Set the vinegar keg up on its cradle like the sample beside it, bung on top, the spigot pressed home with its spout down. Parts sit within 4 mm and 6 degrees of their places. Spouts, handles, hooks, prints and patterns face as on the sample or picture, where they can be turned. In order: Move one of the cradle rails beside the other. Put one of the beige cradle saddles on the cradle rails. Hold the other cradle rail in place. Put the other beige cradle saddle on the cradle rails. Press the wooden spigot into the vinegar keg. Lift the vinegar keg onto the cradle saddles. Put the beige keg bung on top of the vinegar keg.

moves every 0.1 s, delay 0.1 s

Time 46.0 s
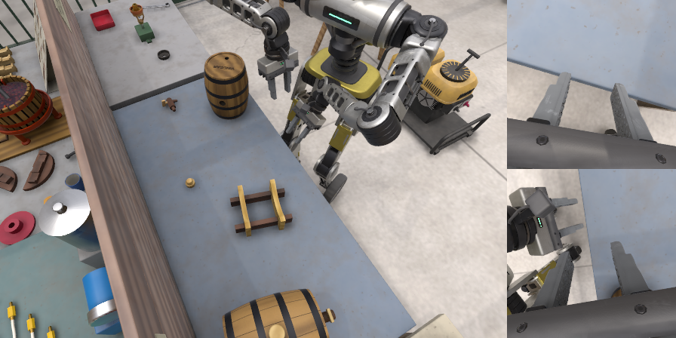C560 R516669415512598483415502448042e459612473 L529720410451582471448499585045e574644363

B517499437
B516499442
B514499449
B512499455
B510500462
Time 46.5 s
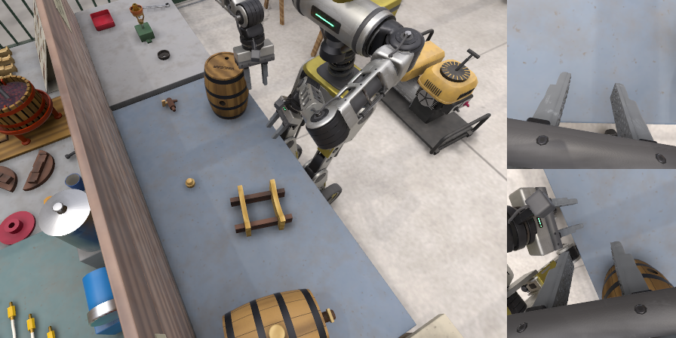C560 R498669425508598481405502468042e456612495 L510720417446582482468499595045e543644361

R501500499 B508500469
B506500477
B505500484
L501500499 B503500492
hold
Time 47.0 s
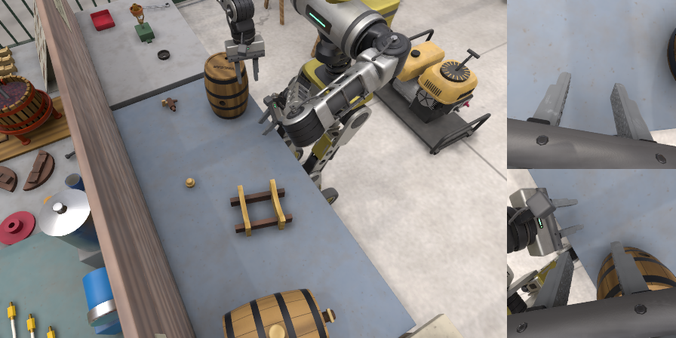C560 R492669429506598480403501478042e457612505 L503720421444582488478499597045e528644362

hold
hold
hold
hold
B500500495
B500500484
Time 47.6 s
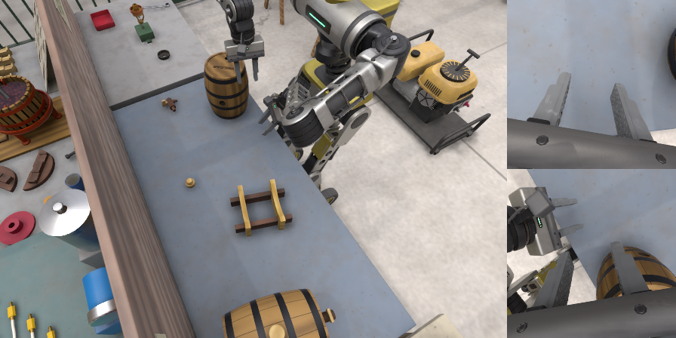C560 R492669429506598480403501478042e457612505 L503720420444582488478499597045e527644362

B501500476
B501500479
hold
hold
hold
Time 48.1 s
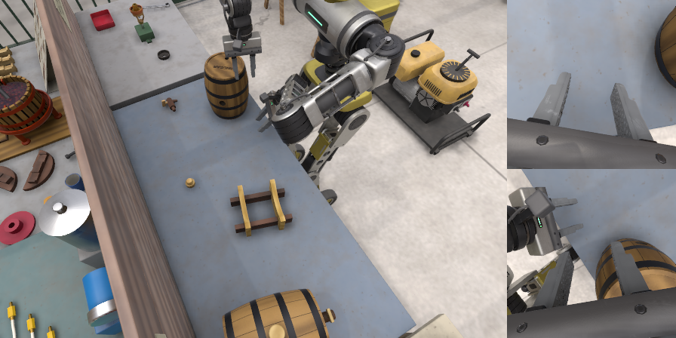C560 R490669434505598480401501483042e459612512 L501720424443582491483499599045e521644365

hold
hold
R489507495500499500500
R475515490
R463519489499498500500
R455519491499497500500
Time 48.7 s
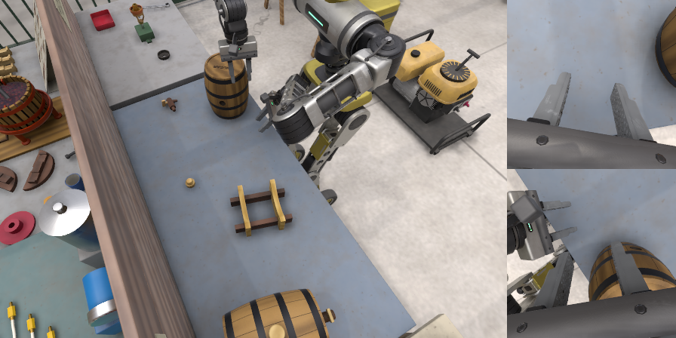C560 R485672431505598480402502482042e459615511 L501720424443582491483499599045e522644364

R450517498499497500500
R449514504499497500500e500509511
R450510512498496500500
R451507519498496500500
R453506525499496500500
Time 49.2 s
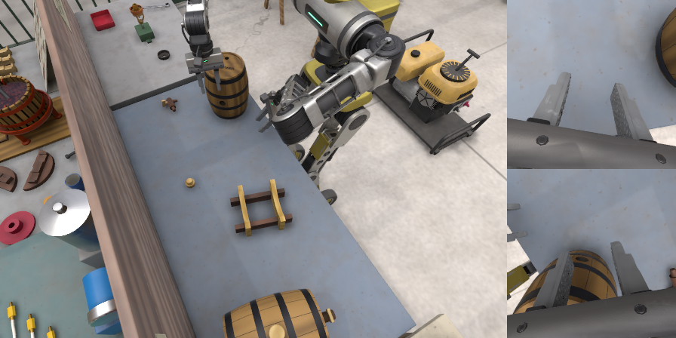C560 R458681431507597478403502476042e458622515 L501720424443582491483499599045e521644364

R455506529499496500508
R458509531499496500500
R460513533499496501500e504506516
R463520532498495500500
R465526529498495500500
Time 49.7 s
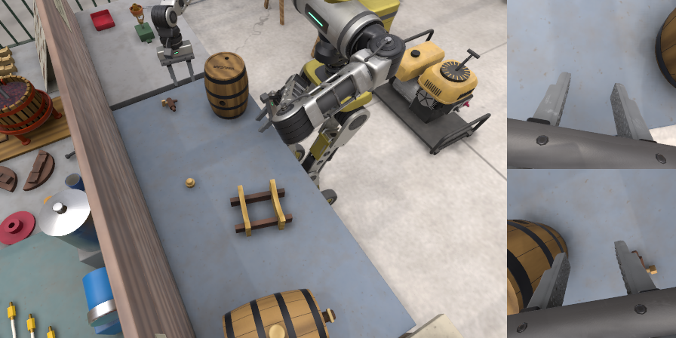C560 R433686447510597477405502469050e459627525 L501720424443582491483499599045e522644364

R467533524499495500500
R469538519498494501500
R474543513498494501500
R478545508498495500500
R484541503498495500500e498520476
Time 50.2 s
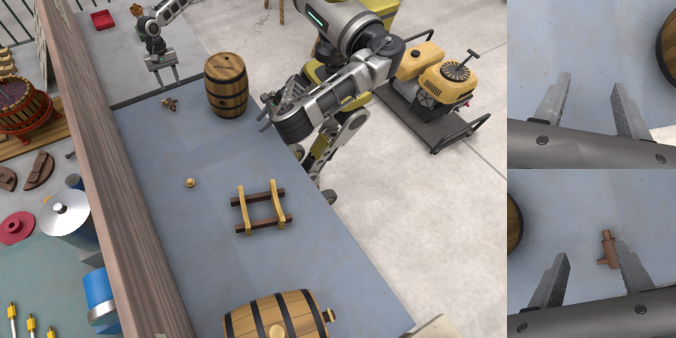C560 R415705459513596474409501459050e459638522 L501720424443582491483499599045e521644364

R490533500499496501500
R495518499
hold
hold
R500500500
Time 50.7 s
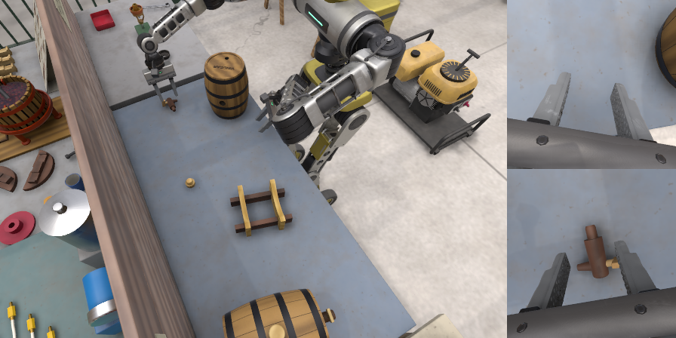C560 R410719460514595473411500454050e459645514 L501720424443582491483499599045e521644364

R500502500
R500509499499499500500
R499517498
R499522499
R500524500
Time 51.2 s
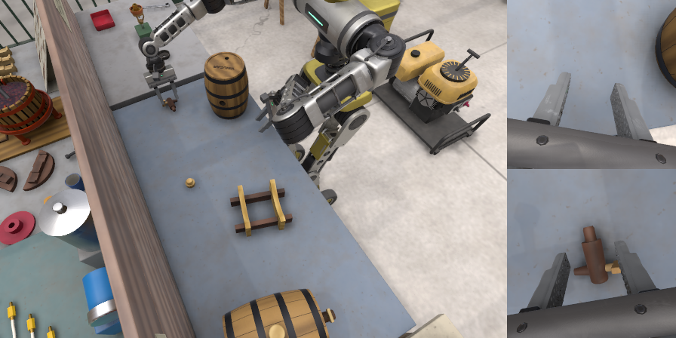C560 R410724460515595472412500453050e460647512 L501720424443582491483499599045e522644364

R500520500
R500514500
R500507500
R500502500
hold
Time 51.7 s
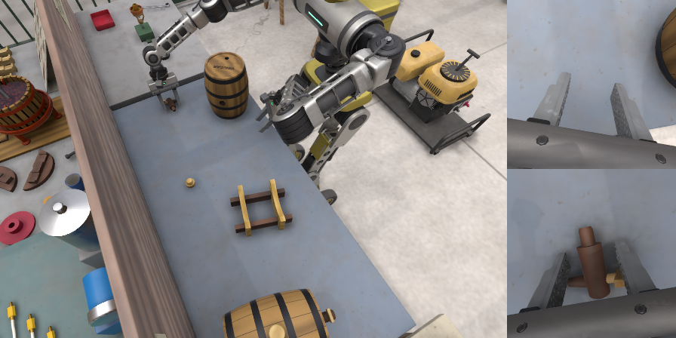C560 R410732460515595472412500453050e461653507 L501720424443582491483499599045e521644364

R500500501500501500460
R500500500500501500460
R500500500500500500460
R500500500500499500476
hold
hold
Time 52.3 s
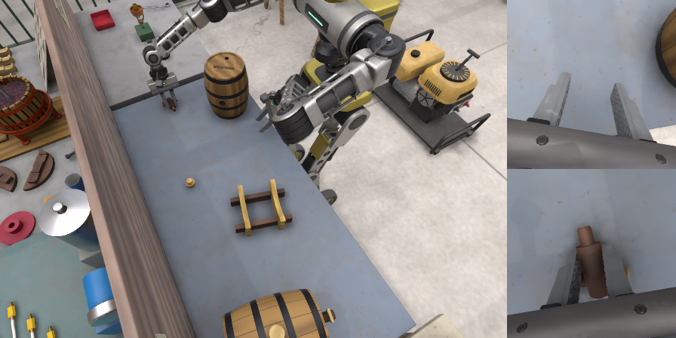C560 R410732460514595472412500453024e461653507 L501720424443582491483499599045e522644364

hold
hold
R499499499
hold
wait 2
R500487500
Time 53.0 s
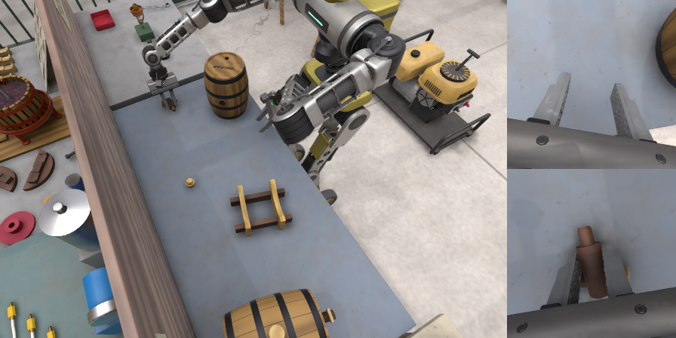C560 R410732460515595472412500453024e461653507 L501720424443582491483499599045e522644364

R500474500501500502500
R502470501502498507500e495476528
R505471501504496511500
R508470500505495513500
R511468498506494515500
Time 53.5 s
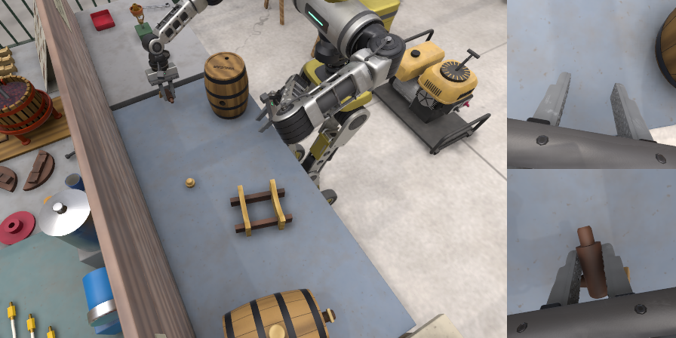C560 R411718460503597477414491450024e459643518 L501720424443582491483499599045e522644364

R513467497507494516500
R515467496507494515500
R516467495508494514500e501476509
R517467495509495514500
R517467494509495514500
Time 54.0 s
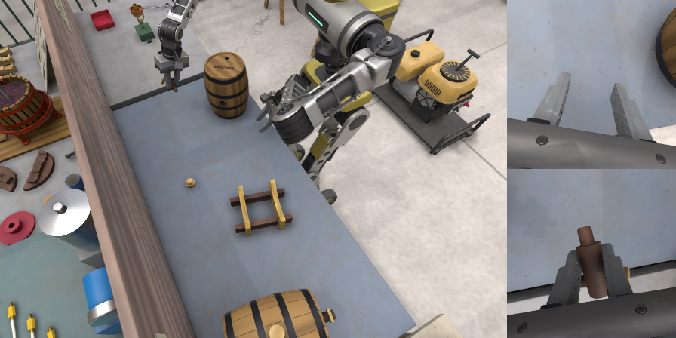C560 R419700458476596489426474438024e460630528 L501720424443582491483499599045e522644364

R518467494510494514500
R519466493510494514500
R519466493510495513500
R520466493511496513500
R521466493512496513500e498478478
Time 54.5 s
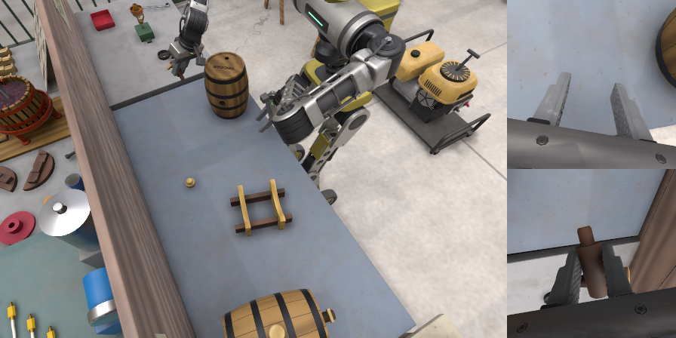C560 R429681455451587502441468426024e460620526 L501720424443582491483499599045e521644364

R523467493512496513500e500474475
R525468493512496513500e501476473
R528469495513496512500e502478471
R531470498513497512500e508466468
R535476504513497512500e516455465
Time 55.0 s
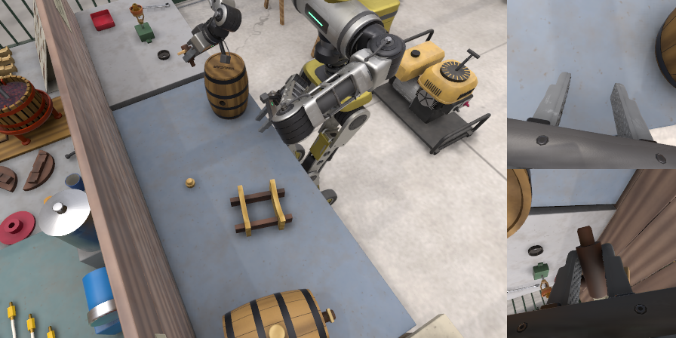C560 R443662452430570515455473415024e461607512 L501720424443582491483499599045e521644364

R538483510513498512500e523454462
R537494518514499511500e527459459
R535505525514499510500e530468454
R531514530514499510500e532479446
R527521531514500510500e532494438
